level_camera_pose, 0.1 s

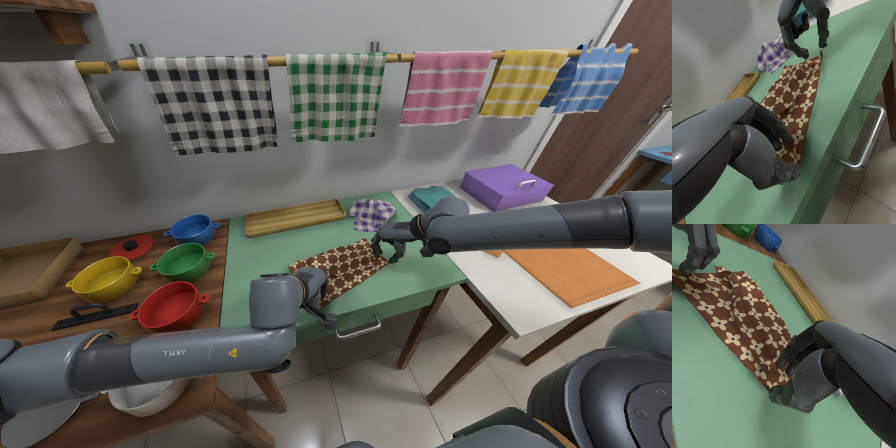R 143 495 445, -6 100 3, -80 -6 59, 24, tips 17 26 124, 25 67 124, 6 67 125, -13 40 67. L -47 499 304, 2 100 6, -26 7 -96, 27, tips 17 -25 124, 25 -69 125, 6 -69 124, -13 -40 67. Base. Head -17 40. Camera 1319, 0 64 77, 100 0 0
R536624361494600503420494559024t500500500i500500500m500500500r500500500 L488625326502600506474507404027t500500500i500500500m500500500r500500500 B500500500 E500500

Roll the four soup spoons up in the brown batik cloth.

R536625361494600503420494559024r500499500 L488626325502600506473506404027
